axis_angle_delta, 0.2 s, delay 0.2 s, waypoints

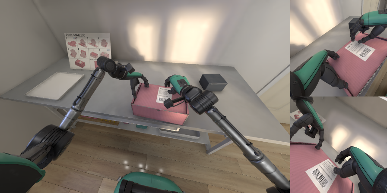R 545 -31 920, 50 22 -84, 77 32 55, 16, tips 15 31 125, 23 62 126, 7 62 125, -10 40 66, -21 39 59. L 524 113 902, -13 -28 -95, -91 42 0, 89, tips 15 5 124, 24 -99 125, 6 -99 125, -10 -40 66, -22 -39 60. Base. Head 10 38. Camera 153 15 1264, 67 14 -73, 17 -98 -3

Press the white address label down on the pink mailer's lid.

right position: 0.3 0.0 -1.8; rotation: 0.00 0.03 1.00 0.5; gripper: 1.6; thumb: 0.1 0.0 0.0; index: 0.0 0.0 0.0; middle: 0.0 0.0 0.0; ring: 0.0 0.0 0.0; little: 0.0 0.0 -0.1
left position: 0.0 0.2 -0.7; rotation: 0.09 0.87 0.49 0.3; gripper: 8.8; thumb: 0.0 0.0 0.0; index: 0.0 -0.1 0.0; middle: -0.1 0.0 -0.1; ring: 0.0 0.0 0.1; little: 0.1 0.0 -0.1
base: 0.0 -0.1 0.0
